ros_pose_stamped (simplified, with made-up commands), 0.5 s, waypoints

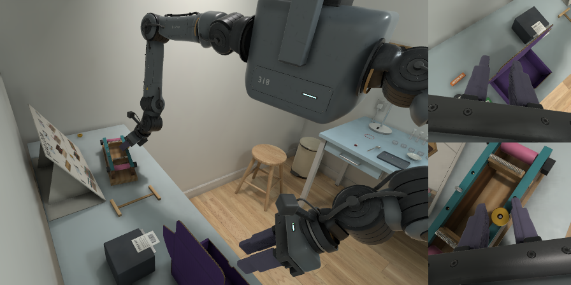R 176 -643 93, 21 -64 -74, -95 -31 0, 34. L 446 150 349, 35 -61 -71, -86 -50 0, 30. Base. Camera 745 262 765, -69 -50 -52, -64 76 10
right_pose: {position: {x: 0.1759, y: -0.6433, z: 0.0926}, orientation: {x: 0.755, y: -0.549, z: 0.290, w: 0.211}}
right_gripper: {position: 0.0336}
left_pose: {position: {x: 0.4461, y: 0.1498, z: 0.3489}, orientation: {x: 0.802, y: -0.461, z: 0.329, w: 0.191}}
left_gripper: {position: 0.0295}
base: {forward: 0.0000, left: 0.0000, turn_left: 0.000}

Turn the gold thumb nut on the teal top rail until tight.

right_pose: {position: {x: 0.1756, y: -0.6414, z: 0.0902}, orientation: {x: 0.806, y: -0.588, z: 0.059, w: 0.043}}
left_pose: {position: {x: 0.4462, y: 0.1496, z: 0.3489}, orientation: {x: 0.802, y: -0.461, z: 0.330, w: 0.191}}
base: {forward: 0.0000, left: -0.0001, turn_left: 0.000}
